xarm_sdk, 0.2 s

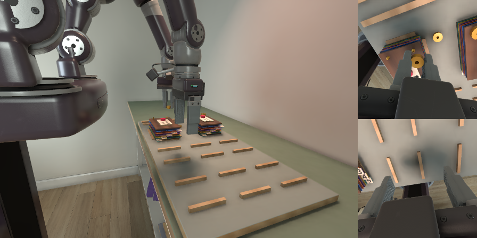R 353 -106 128, 1 0 -100, 0 -100 0, 86. L 393 190 124, 0 0 -100, 87 -49 0, 22. Base. Camera 185 -514 261, 33 91 -26, 94 -34 3
right.set_servo_cartesian([353.3, -106.3, 127.8, -179.8, -0.4, -0.1])
right.set_gripper_position(773)
left.set_servo_cartesian([393.2, 189.6, 124.4, 180.0, -0.2, 60.9])
left.set_gripper_position(195)
base.move(0.0, 0.0, 0.0)

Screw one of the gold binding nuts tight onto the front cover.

right.set_servo_cartesian([353.6, -106.0, 127.7, -179.8, -0.4, -0.1])
left.set_servo_cartesian([383.6, 186.1, 121.6, 180.4, 0.2, 62.5])
left.set_gripper_position(0)
base.move(0.1, -0.1, 0.0)
